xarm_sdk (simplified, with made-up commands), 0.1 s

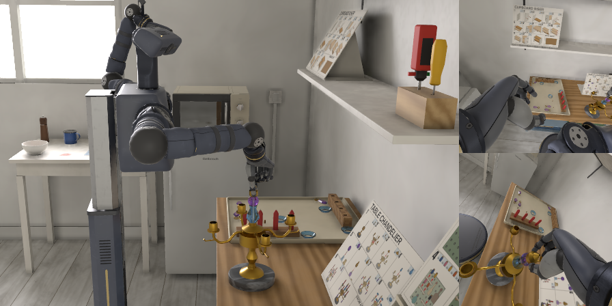R 372 -321 305, -1 -2 -100, 42 91 -2, 12, tips 10 28 124, 18 65 125, 7 45 69, -10 42 62, -22 41 56. L 120 380 686, 17 -62 -77, -97 -26 -1, 27, tips 15 -18 124, 15 -76 125, 6 -44 74, -10 -40 66, -21 -39 59. Base. Camera 108 -1798 829, 12 96 -26, 99 -12 1
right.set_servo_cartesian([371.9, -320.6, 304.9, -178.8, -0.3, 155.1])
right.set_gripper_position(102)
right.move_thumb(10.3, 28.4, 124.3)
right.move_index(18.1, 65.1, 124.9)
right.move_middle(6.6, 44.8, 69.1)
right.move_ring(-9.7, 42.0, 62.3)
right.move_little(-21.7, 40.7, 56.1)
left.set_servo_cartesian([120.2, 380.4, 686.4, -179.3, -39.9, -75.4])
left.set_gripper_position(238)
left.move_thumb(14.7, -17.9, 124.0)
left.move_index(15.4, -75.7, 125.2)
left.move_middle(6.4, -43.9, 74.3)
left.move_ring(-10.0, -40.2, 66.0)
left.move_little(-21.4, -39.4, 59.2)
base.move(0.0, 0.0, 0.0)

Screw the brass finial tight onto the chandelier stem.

right.set_servo_cartesian([371.2, -320.5, 305.3, -178.7, -0.3, 155.0])
right.set_gripper_position(0)
right.move_thumb(15.3, 28.4, 124.3)
right.move_index(15.1, 66.1, 124.9)
right.move_middle(6.6, 44.8, 68.8)
right.move_ring(-9.7, 41.9, 62.0)
right.move_little(-21.4, 40.7, 55.7)
left.set_servo_cartesian([119.8, 380.5, 686.4, -179.3, -39.9, -75.4])
left.set_gripper_position(239)
left.move_thumb(14.6, -18.0, 124.0)
left.move_index(15.5, -75.0, 125.2)
left.move_middle(6.4, -43.9, 74.4)
left.move_ring(-10.0, -40.2, 65.4)
left.move_little(-20.7, -39.6, 59.3)
